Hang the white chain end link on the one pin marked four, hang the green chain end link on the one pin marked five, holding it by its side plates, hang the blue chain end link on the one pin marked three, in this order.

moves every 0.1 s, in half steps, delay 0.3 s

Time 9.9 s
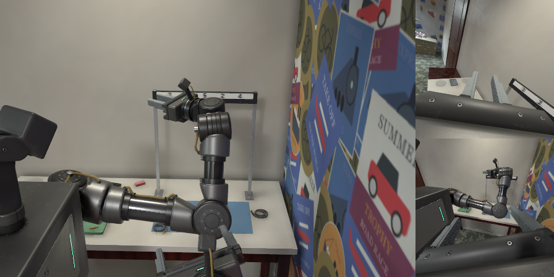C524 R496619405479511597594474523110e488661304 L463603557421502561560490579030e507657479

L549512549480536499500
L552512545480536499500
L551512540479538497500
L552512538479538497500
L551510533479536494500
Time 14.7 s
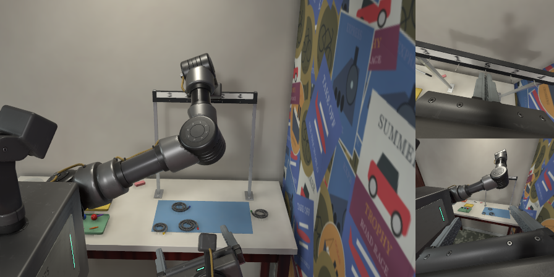C524 R496619405479511597594474523110e488661304 L501620599502563578600500498003e500607491

L580488475
L600494488
L608498495
L601500500
L575504505
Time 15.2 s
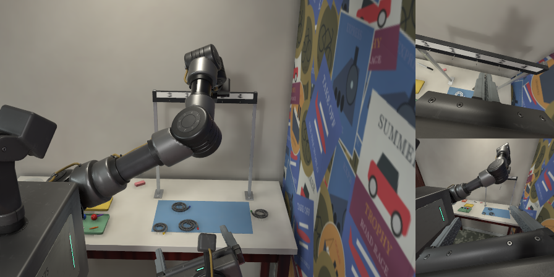C524 R496619405479511597594474523110e488661304 L510615591501566575600500498003e497600486

L548508514
L521512524
L507514529
L502510521
hold
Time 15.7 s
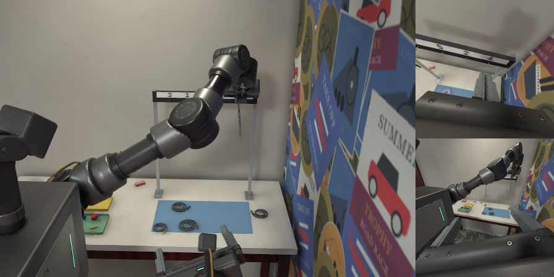C524 R496619405479511597594474523110e488661304 L531616591501566575600500498003e495597494

hold
hold
hold
hold
hold
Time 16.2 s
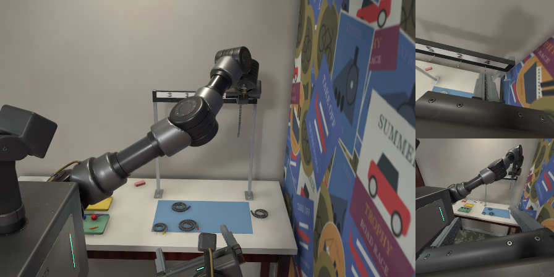C524 R496619405479511597594474523110e488661304 L533618595501566575600500498003e495598498

hold
hold
hold
hold
hold
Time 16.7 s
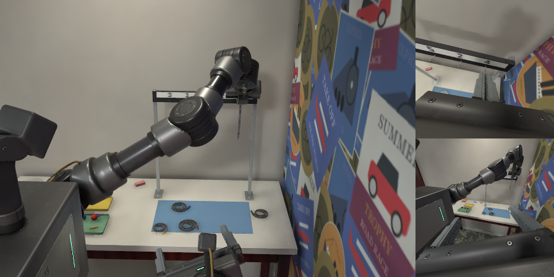C524 R496619405479511597594474523110e488661304 L532618595501566575600500498003e495598498

hold
hold
hold
hold
hold
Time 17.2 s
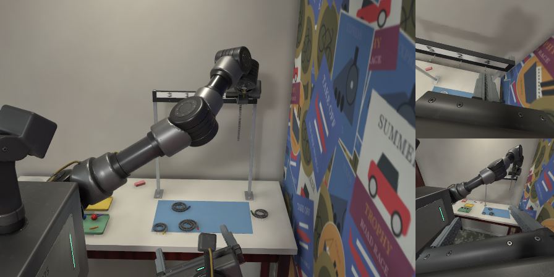C524 R496619405479511597594474523110e488661304 L532618595501566575600500498003e495598498

hold
hold
hold
hold
hold
